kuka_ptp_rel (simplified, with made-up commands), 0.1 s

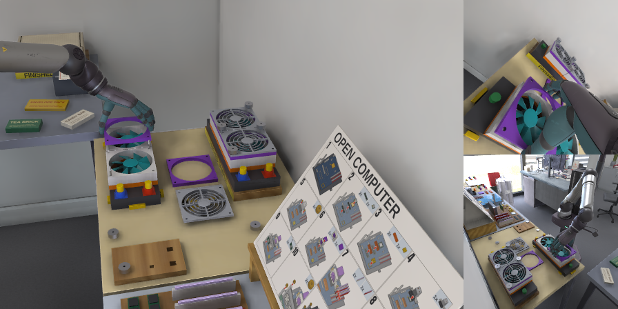R joints -69 31 -40 86 -19 48 56, 535 285 94, 1 -14 -99, 98 -18 4, 96, tips 15 -18 120, 21 113 120, 4 113 122, -12 110 120, -28 104 102. Torso joints 502. Base. Camera 245 -1001 848, 36 76 -54, 91 -41 2

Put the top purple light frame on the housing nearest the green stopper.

PTP_REL {A1 0.06, A2 0.38, A3 0.03, A4 0.38, A5 0.01, A6 -0.67, A7 0.30}
